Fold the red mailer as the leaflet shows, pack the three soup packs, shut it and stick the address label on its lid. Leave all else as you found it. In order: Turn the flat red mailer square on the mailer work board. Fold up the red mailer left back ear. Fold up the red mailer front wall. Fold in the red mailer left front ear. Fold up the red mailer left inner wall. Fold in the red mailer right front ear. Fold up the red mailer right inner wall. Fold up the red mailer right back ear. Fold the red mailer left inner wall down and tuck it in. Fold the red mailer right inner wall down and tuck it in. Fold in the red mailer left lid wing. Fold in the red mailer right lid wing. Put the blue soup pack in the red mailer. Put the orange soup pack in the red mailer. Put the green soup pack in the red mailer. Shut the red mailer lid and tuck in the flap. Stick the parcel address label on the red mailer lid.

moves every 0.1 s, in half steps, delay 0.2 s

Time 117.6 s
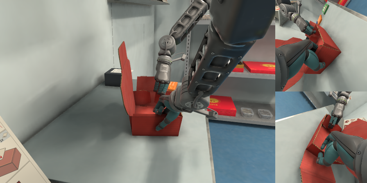C521 R525584460483598509490507401006t518530607i519558608m507544574r490540566e583466507 L519586403453587512496512401026t515468623i523426625m506429625r490457556e536477315

R500502494502490500500t500504500i500496500
R498504488504482500500t500504499i500497499e488512502
R496504484502484500500t500501498
R496504490502490500500t501508495i502492494m500500498r500500498
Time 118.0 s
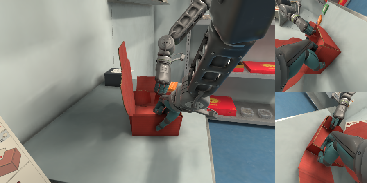C521 R525584459483598509496509400000t517535607i519552608m507544574r490540566e583467507 L519586403453587512496512401026t515468623i523426625m506429625r490457556e536477315

Rt502516490i503485488m500500497r500500497
R500500498500498500500t503521487i505481485m500500497
Rm500500497r500500497
Rt503521487i504481485m500500497r500500497
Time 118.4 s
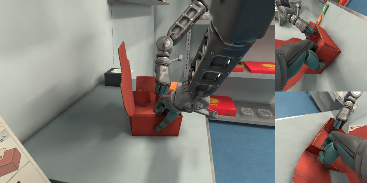C521 R525585456482598509504510401000t518536605i519551607m507544572r490540564e581469507 L518587403453587512496512401026t515468623i523426625m506429625r490457556e536477315

Rm500500497
R498502500t503522486m500500497r500501497
R498508500m500500497
R498512500
